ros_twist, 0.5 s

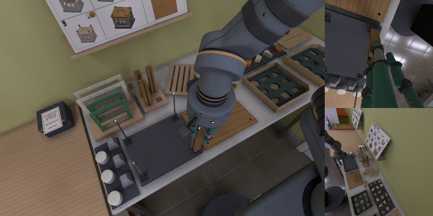R 364 97 177, 3 0 -100, -47 -88 -1, 29. Base. Camera 192 273 670, 53 -19 -82, -46 -89 -9

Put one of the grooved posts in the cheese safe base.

twist: {linear: {x: -0.001, y: -0.002, z: -0.006}, angular: {x: 0.02, y: -0.01, z: -0.02}}
gripper: {position: 0.000}
cmd_vel: {linear: {x: 0.000, y: 0.000}, angular: {z: 0.000}}
